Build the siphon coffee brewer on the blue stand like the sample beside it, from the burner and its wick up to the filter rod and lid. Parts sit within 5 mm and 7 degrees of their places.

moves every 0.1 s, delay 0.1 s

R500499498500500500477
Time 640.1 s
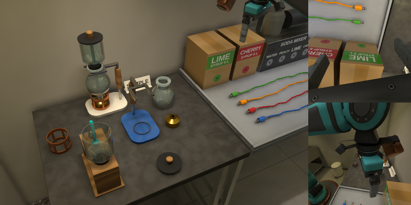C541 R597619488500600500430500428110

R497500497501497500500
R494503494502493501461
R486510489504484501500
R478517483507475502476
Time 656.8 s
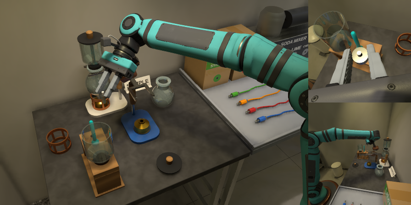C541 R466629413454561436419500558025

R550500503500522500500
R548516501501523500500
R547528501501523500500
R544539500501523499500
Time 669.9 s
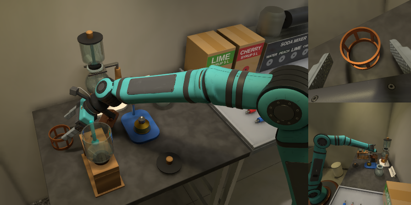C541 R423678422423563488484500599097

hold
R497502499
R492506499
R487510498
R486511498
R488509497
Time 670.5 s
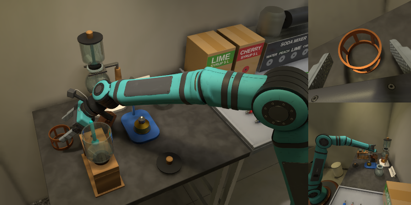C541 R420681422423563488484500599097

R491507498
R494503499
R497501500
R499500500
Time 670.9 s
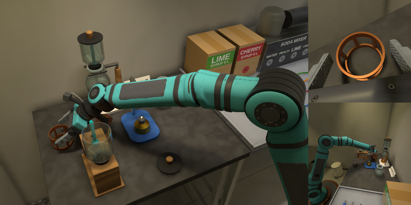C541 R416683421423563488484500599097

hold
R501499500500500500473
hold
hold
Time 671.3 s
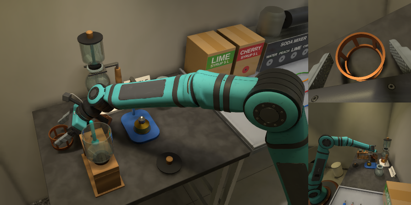C541 R416684421423563488484500599084

hold
hold
hold
R501498500500500500490
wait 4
R503491501
R504482503500499501500
R510466507500497501500
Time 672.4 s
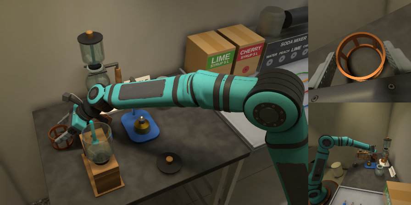C541 R416684421424563488484500599077

R515453511500496500500
R521442515500495500500
R524437516500494500500
R527437518500494500500
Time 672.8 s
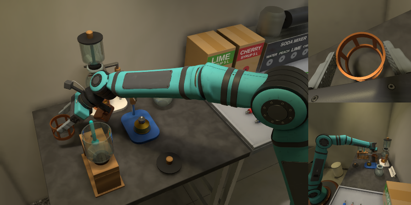C541 R420670424424563485480500598077

R529437517500494500500
R533439517500496500500
R536440517500497501500
R541443518
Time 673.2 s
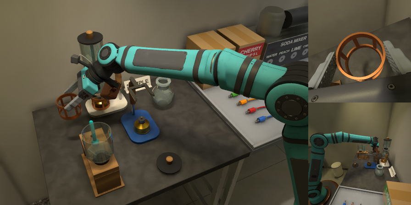C541 R429650430425563480474500596077

R544447519
R548453522500501500500
R551460525500502500500
R554470532500503500500
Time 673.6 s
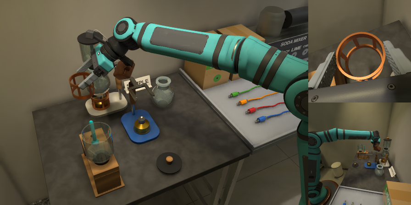C541 R443631437425563479473500596077

R554479538500503500500
R552489545
R549498549500502500500
R547505551
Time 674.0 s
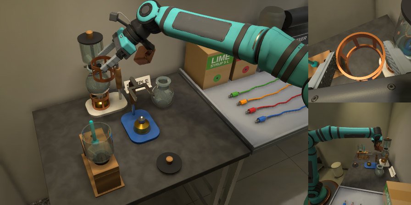C541 R461623449424563481476500597077

R546511551
R546517549
R545523543
R544529531
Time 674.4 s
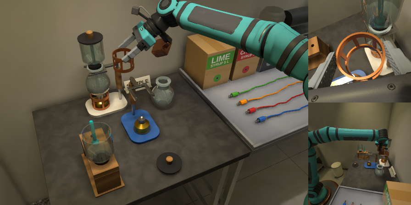C541 R477627467424563482477500597077

R542533516
R539536495
R535538477
R530538460
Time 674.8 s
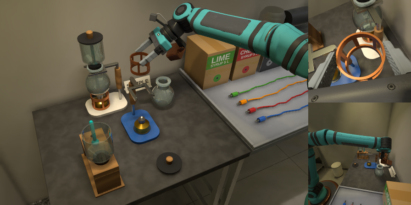C541 R491638475424562482477500597077

R525537451
R520534446
R515531445
R509529444
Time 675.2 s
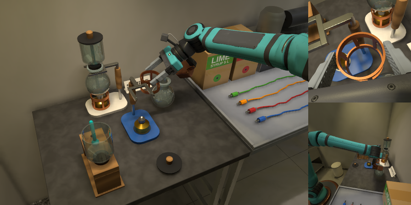C541 R501651460424562482477500597077

R503527446500500499500
R492522456
R481518467
R474519480
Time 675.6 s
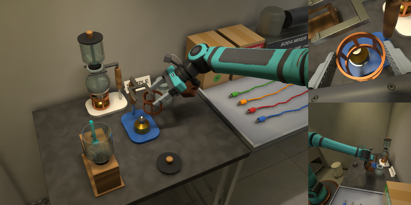C541 R502660442424563483477500597077

R474522488
R481521493
R489517496
R495510498
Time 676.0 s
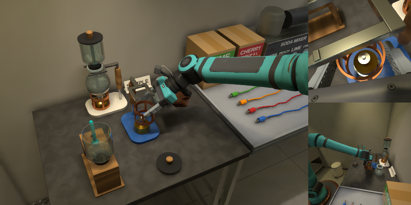C541 R494668437424563482477500597077

R498506499
hold
hold
hold
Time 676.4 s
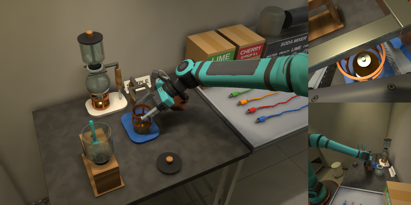C541 R492671436424563482477500597077

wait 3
R500499499
hold
hold
R500501499
R500503500
R500508500
R500512500
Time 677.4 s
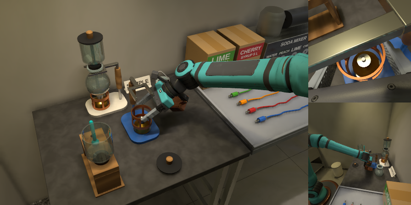C541 R492672436424563482477500597077

R501515499
R501516499
R501514499
R501511500
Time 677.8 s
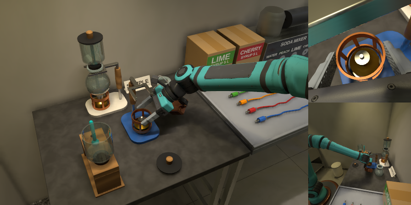C541 R492678436424563482477500597077

R500507500
R500504499
R500502499
hold
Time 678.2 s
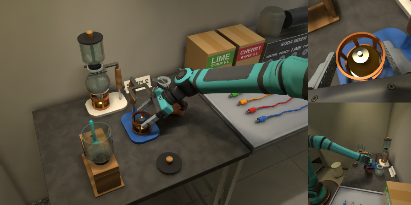C541 R492680437424563482477500597077

hold
R501500500500500500520
hold
hold
hold
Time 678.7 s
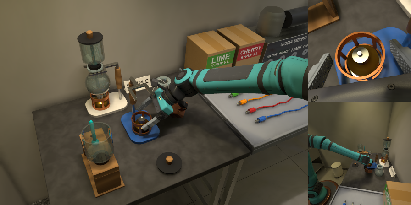C541 R492681437424563482477500597097

R504498499
R509497501
R519493504500501499500
R530488509501503499500
R537479514501507497500
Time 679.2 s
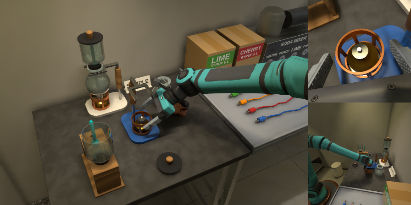C541 R494680437424563482477500597097

R539468520501512495500
R535461524501516492500
R531457527501519491500
R527460529501520491487
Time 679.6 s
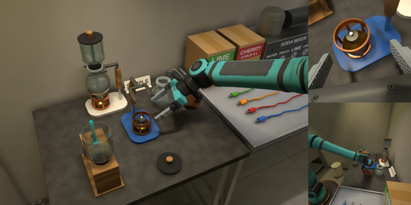C541 R507671443426567492489500599097

R523463533500521491500
R519470538499521491500
R515478543499520491500
R511486546498520491500
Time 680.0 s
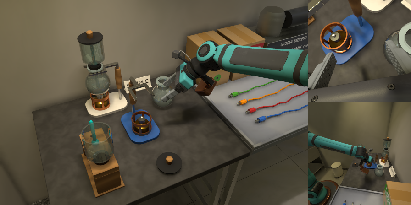C541 R515659454434575508513500599084

R508493547498519491500
R504500544498517492500
R499507537498513494500
R496511526499509496500
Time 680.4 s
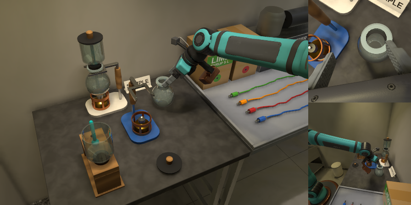C541 R518656470446582520535500594084

R494511516
R495508507
R496505503500501500500
R498503501
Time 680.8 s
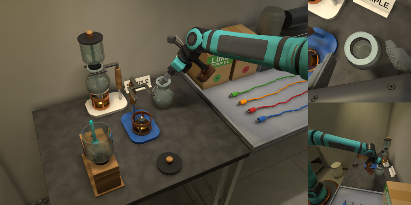C541 R516660478450584523542500591084

hold
hold
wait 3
R498503500
R495507501
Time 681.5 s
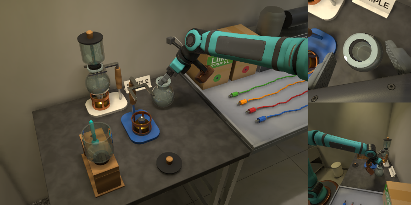C541 R516661478450584523542500591084

R494509502
R494508502
R496505501
R497504500
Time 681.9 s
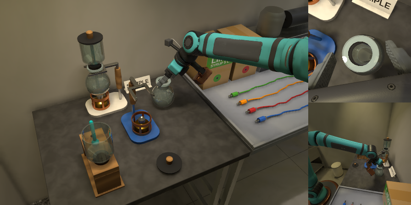C541 R514664479450584523542500591084

hold
hold
hold
R500499499500500500471
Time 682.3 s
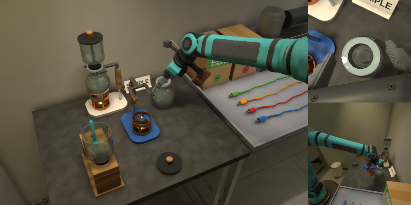C541 R513665479450584523542500591084

hold
hold
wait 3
R501495498500500500490
R501490497
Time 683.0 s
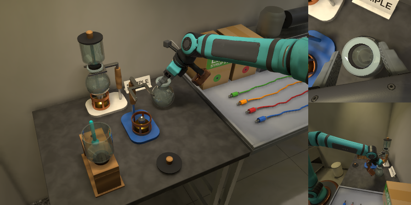C541 R513665479450584523542500591063

R502480489501499500500
R503470477501498500500
R505464463501497500500
R507463451500496500500
